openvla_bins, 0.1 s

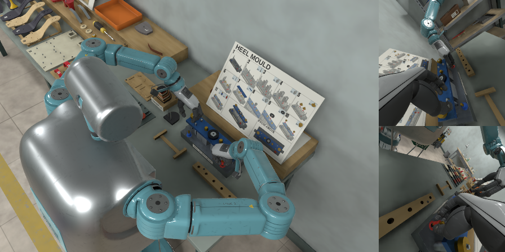R 128 138 1314, 13 50 86, -81 -45 38, 6, tips 15 34 124, 24 54 125, 6 56 126. L -1 -37 1347, 0 63 78, -87 -37 31, 28, tips 15 -25 125, 24 -68 126, 6 -68 125. Base. Camera 1176, -1 -63 -78

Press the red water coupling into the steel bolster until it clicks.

128 128 130 126 130 126 0 128 128 128 128 128 128 128 128 128 128 128 128 128 128 128 75 128 128 128 128 128 128 128 128 128 128 128 128
